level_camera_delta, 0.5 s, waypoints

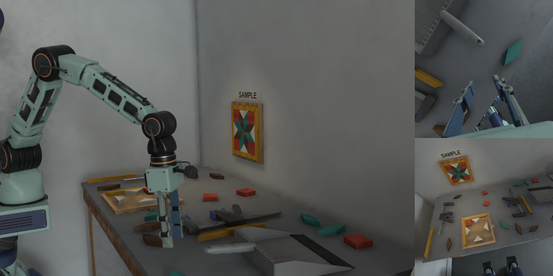R -101 396 1048, 7 100 -1, -33 2 -95, 51. Base. Camera 472, 0 14 99, 100 3 0

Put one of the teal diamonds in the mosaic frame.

R522516388503545506500 B500500500
